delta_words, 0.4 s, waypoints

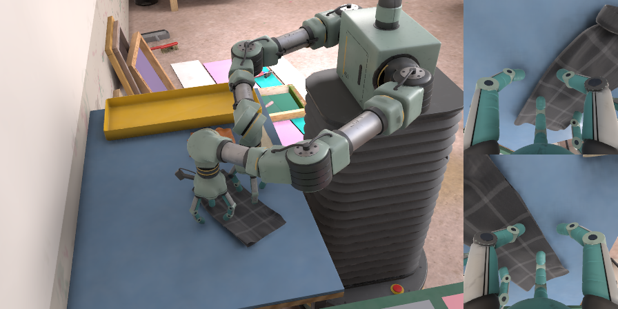R 8 938 1009, 0 100 0, 92 0 -38, 60, tips 0 -38 147, 33 19 147, -33 19 146. L -102 937 924, 1 100 0, -12 0 99, 60, tips 0 38 147, 33 -19 147, -33 -19 147. Base. Camera 961, -3 62 78, 100 5 0

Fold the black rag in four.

R down 9 tipaway 0 open 1t500500500i500500500m500500500 L left 1 down 11 tipaway 0 open 1t500500500i500500500m500500500 B500500500
